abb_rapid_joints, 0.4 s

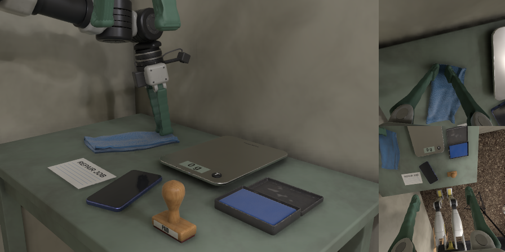R joints 156 -2 -128 101 -45 30 -167, 512 -24 283, 0 0 -100, 0 -100 0, 124. L joints 84 -3 7 26 3 -74 -28, 797 247 18, 14 -12 -98, -39 -92 5, 16. Torso joints 449. Camera 206 -439 292, 67 68 -29, 71 -70 0
T_ROB_R: MoveAbsJ [156.0,-2.3,-127.9,101.3,-44.7,30.3,-167.0], vmax, fine, tool0;
T_ROB_R: g_MoveTo 124.0;
T_ROB_L: MoveAbsJ [84.2,-3.2,7.3,25.8,3.2,-73.9,-27.6], vmax, fine, tool0;
T_ROB_L: g_MoveTo 16.3;
Set_torso [449.0];

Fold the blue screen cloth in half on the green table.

T_ROB_R: MoveAbsJ [156.0,-2.4,-127.9,101.1,-44.7,30.4,-167.0], vmax, fine, tool0;
T_ROB_L: MoveAbsJ [80.4,-5.3,5.6,33.2,4.6,-77.2,-26.8], vmax, fine, tool0;
T_ROB_L: g_MoveTo 74.1;
